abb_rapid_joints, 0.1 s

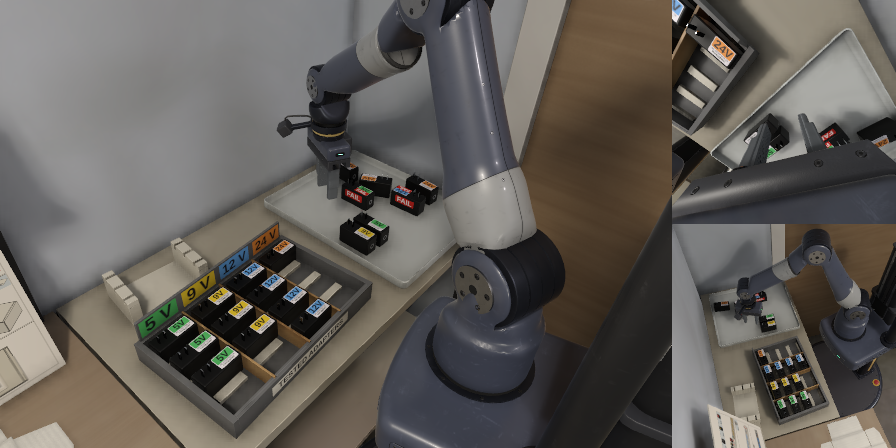R joints 31 37 87 0 56 -83, 452 -236 124, 0 1 -100, 78 -63 -1, 42. Torso joints 499. Base. Camera 53 535 705, 34 -71 -62, -89 -46 3
MoveAbsJ [31.2,37.3,86.9,0.3,56.0,-82.5], vmax, fine, tool0;
g_MoveTo 42.0;
Set_torso [498.9];
Set_base [0.0,0.0,0.0];

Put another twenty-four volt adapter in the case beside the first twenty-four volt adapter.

MoveAbsJ [37.5,40.4,81.5,-0.4,58.3,-77.7], vmax, fine, tool0;
Set_base [-0.1,0.1,0.0];
